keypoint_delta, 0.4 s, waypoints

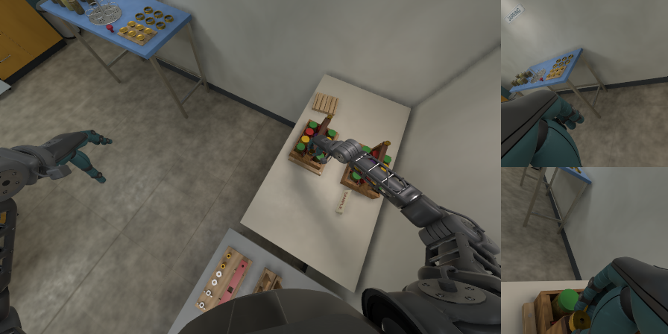R 313 765 361, 0 100 0, -33 0 94, 19, tips 14 29 124, 24 63 126, 6 62 125, -10 42 56. L -411 432 178, 0 100 0, 18 0 -98, 96, tips 15 12 123, 21 -106 124, 4 -106 125, -13 -107 122. Base. Camera 1722, 0 94 34, 100 0 0

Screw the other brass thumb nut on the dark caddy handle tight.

R501500501478500516524500487t504521493i498488496m499493497r500499500 L500499500 B500500500
